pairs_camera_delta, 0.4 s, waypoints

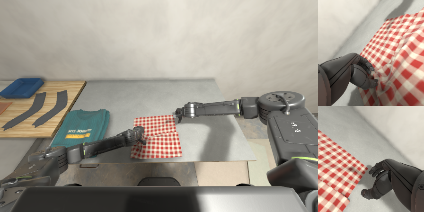R 128 85 719, -6 72 69, -10 -69 72, 45, tips 13 10 104, 18 69 105, 4 68 105, -11 68 102, -23 70 92. L -122 204 747, 0 61 79, -20 77 -60, 24, tips 13 -21 105, 18 -58 105, 3 -57 105, -10 -58 102, -23 -60 92. Base. Head 0 52. Camera 1530, 0 -61 -79

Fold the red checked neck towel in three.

R: position x=+0 y=+0 z=+0 thumb thumb_x=+0 thumb_y=+0 thumb_z=+0 index index_x=+0 index_y=+0 index_z=+0 middle middle_x=-1 middle_y=+1 middle_z=+1 ring ring_x=+0 ring_y=+1 ring_z=+0 little little_x=+0 little_y=+0 little_z=+0 | L: position x=+0 y=+1 z=-1 grip=-13 thumb thumb_x=+0 thumb_y=-7 thumb_z=+0 index index_x=+0 index_y=+6 index_z=+0 middle middle_x=+0 middle_y=+7 middle_z=+0 ring ring_x=+0 ring_y=+6 ring_z=+0 little little_x=+0 little_y=+6 little_z=+0 | base forward=+0 left=+0 turn_left=+0.0
